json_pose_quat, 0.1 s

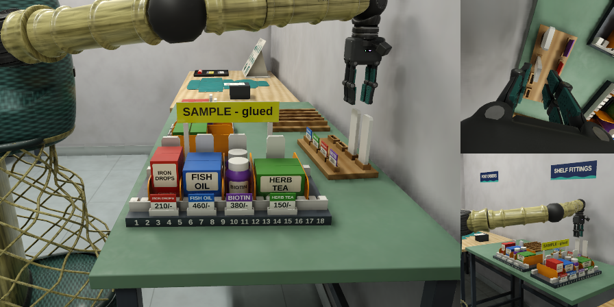R 894 -579 188, 0 1 -100, -96 27 0, 33. Base. Camera 222 -1395 384, 33 88 -33, 93 -36 -1
{"arm": {"position": [0.894, -0.579, 0.188], "rotation": [0.002, -0.605, 0.796, 0.002], "gripper": 0.033}, "base": [0.000, 0.000, 0.000]}

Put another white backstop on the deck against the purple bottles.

{"arm": {"position": [0.893, -0.579, 0.169], "rotation": [-0.001, -0.609, 0.793, 0.000]}}
